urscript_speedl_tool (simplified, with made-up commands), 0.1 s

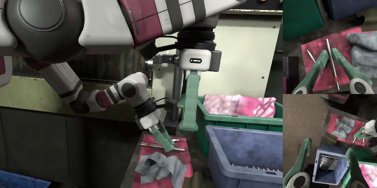R 95 132 355, 0 100 0, 15 0 99, 100. L 99 305 528, 57 82 -10, -19 0 -98, 10. Camera 328, 1 27 96, 100 -5 0

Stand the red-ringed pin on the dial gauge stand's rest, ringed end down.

right: speedl(in_tool([0.000, 0.000, 0.000, 0.00, 0.00, 0.00]), a=5)
right: rq_move(0)
left: speedl(in_tool([0.044, -0.007, -0.067, 0.00, 0.00, 0.00]), a=5)
left: rq_move(240)
